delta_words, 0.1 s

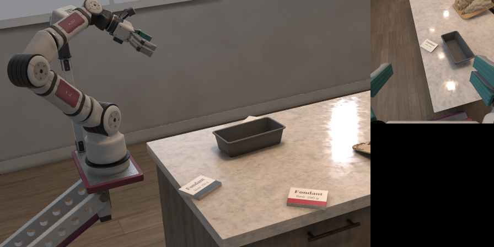R -156 442 1801, 80 58 16, 12 11 -99, 120. Camera 834, -3 39 92, 100 8 0

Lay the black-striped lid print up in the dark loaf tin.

R right 6 down 17 near 22 tipaway 6 cw 6 tipleft 3
